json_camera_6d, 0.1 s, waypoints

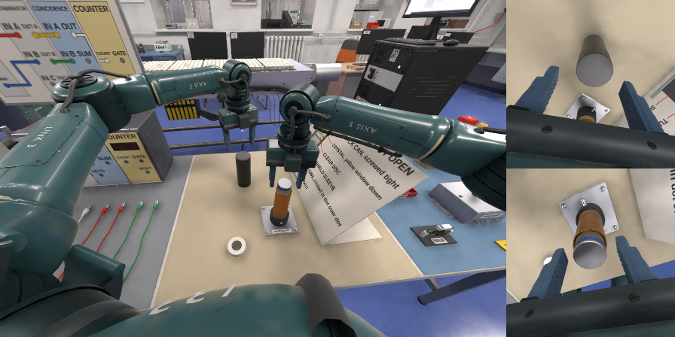R 86 37 450, 0 75 66, 100 4 -4, 60. L -43 -82 568, 0 76 65, 89 -30 35, 75. Base. Head 18 41. Camera 498, 0 -75 -66
{"right": {"position": [0.086, 0.037, 0.450], "rotation": [0.060, -0.659, 0.750, 0.998, 0.040, -0.044], "gripper": 0.060}, "left": {"position": [-0.043, -0.082, 0.568], "rotation": [-0.461, -0.577, 0.674, 0.888, -0.299, 0.351], "gripper": 0.075}, "base": [0.000, 0.000, 0.000], "head": [0.316, 0.716]}

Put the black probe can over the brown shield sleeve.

{"right": {"position": [0.086, 0.026, 0.440], "rotation": [0.060, -0.658, 0.750, 0.998, 0.040, -0.044], "gripper": 0.060}, "left": {"position": [-0.038, -0.078, 0.569], "rotation": [-0.461, -0.577, 0.674, 0.887, -0.300, 0.350], "gripper": 0.075}, "base": [0.000, 0.000, 0.000], "head": [0.311, 0.716]}
